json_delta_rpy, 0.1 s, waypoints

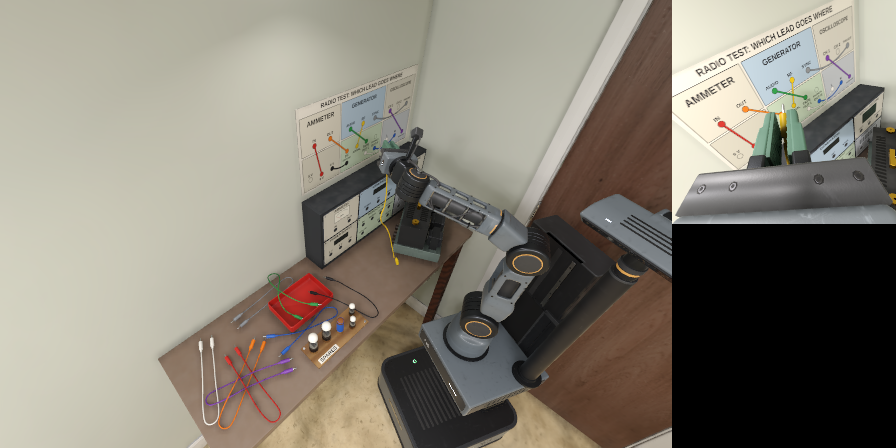R 262 -384 539, -9 -100 1, -98 9 -18, 11. Base. Camera 688 397 1039, -23 -69 -68, -95 31 1

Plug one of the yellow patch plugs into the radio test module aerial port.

{"arm": {"position": {"x": 29.8, "y": -9.9, "z": 32.0}, "rotation": {"roll": -5.3, "pitch": 0.7, "yaw": 6.4}, "grip": 0.00}, "base": {"forward": -0.1, "left": 0.0, "turn_left": 0.0}}
